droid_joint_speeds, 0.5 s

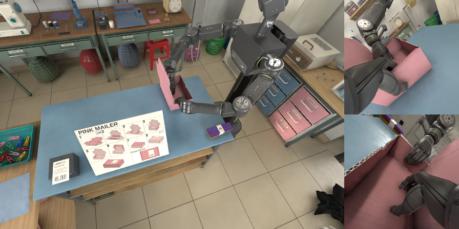R joints 74 26 -92 69 107 -48 -51, 573 -44 835, 4 0 -100, 14 99 0, 49, tips 13 7 104, 18 65 105, 3 73 105, -11 72 102, -23 74 92. L joints 71 34 -86 65 125 -63 -77, 551 111 850, -6 -14 -99, 5 99 -15, 19, tips 14 -30 102, 18 -62 106, 3 -61 105, -10 -60 102, -23 -57 92. Torso joints 707. Base. Camera 869 714 1777, -21 -50 -84, -95 30 6

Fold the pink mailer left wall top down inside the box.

[0.00, 0.00, 0.00, 0.01, 0.00, 0.00, 0.01, 0.27, -0.002, -0.003, 0.000, 0.000, 0.016, 0.002, -0.001, -0.002, -0.001, 0.000, 0.000, 0.000, 0.000, 0.000, 0.000, 0.02, 0.02, 0.01, 0.04, 0.00, -0.01, 0.03, 0.96, 0.001, -0.013, -0.008, -0.002, 0.008, -0.004, 0.001, 0.004, 0.000, 0.000, 0.000, 0.000, -0.001, 0.003, -0.002, 0.000, 0.000, 0.000, 0.000]
